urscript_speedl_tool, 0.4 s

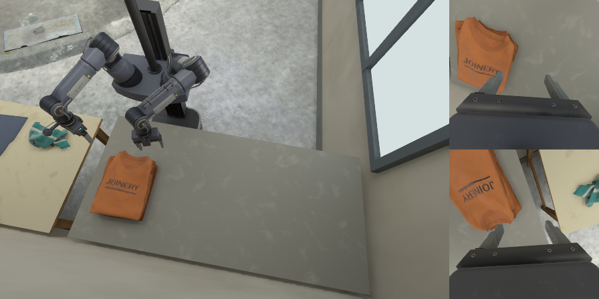R -649 966 456, -4 99 -11, -89 2 46, 90. L -313 966 409, -1 99 -11, 99 3 16, 90. Base. Camera 2069, 4 92 38, 100 -4 0

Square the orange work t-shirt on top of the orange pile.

speedl(in_tool([-0.140, 0.077, -0.032, -0.05, -0.22, 0.43]), a=5) # right
rq_move(47) # right
speedl(in_tool([0.142, 0.069, -0.033, -0.05, 0.20, -0.39]), a=5) # left
rq_move(47) # left
set_base([0.000, 0.000, 0.000])
